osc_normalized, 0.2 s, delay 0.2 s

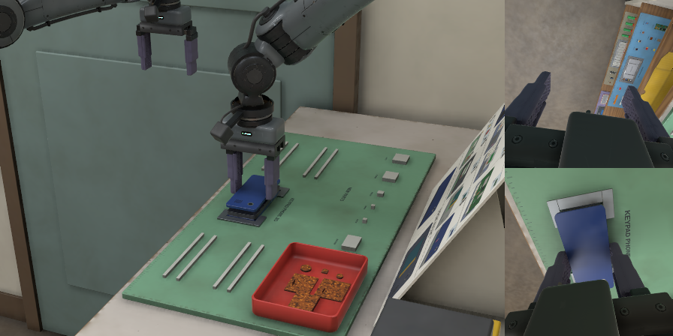R 160 -292 42, 0 0 -100, -1 -100 0, 52. L 463 17 126, 0 0 -100, 0 -100 0, 94. Base. Camera -965 -754 661, 83 34 -43, 37 -93 -2

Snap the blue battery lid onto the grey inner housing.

[-0.005, 0.004, -0.013, 0.000, 0.000, 0.000, 0.10, 0.000, 0.000, 0.000, 0.000, 0.000, 0.000, -1.00, 0.000, 0.000, 0.000]
